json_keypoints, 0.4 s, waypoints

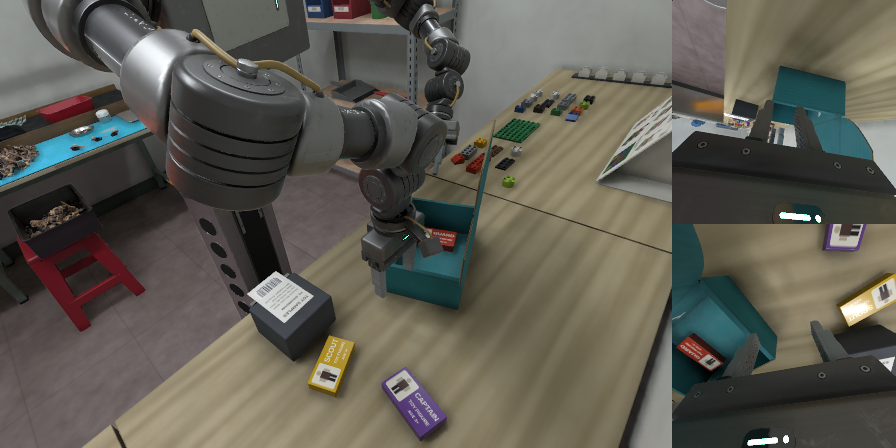R 464 -163 113, 0 0 -100, -28 -96 0, 72. L 412 194 124, 5 -70 -71, 100 7 0, 29. Base. Camera 633 -569 596, -44 65 -62, 87 48 -12
{"right": {"points": [464.0, -163.4, 233.1, 476.8, -119.1, 113.3, 451.5, -207.1, 113.0]}, "left": {"points": [406.3, 278.3, 209.0, 436.6, 195.4, 124.0, 387.3, 192.0, 124.1]}, "base": [0.0, 0.0, 0.000]}

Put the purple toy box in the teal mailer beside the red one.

{"right": {"points": [529.5, -301.8, 183.5, 552.9, -262.2, 63.6, 506.3, -341.0, 63.4]}, "left": {"points": [406.3, 278.6, 209.1, 436.6, 195.7, 124.0, 387.3, 192.3, 124.1]}}
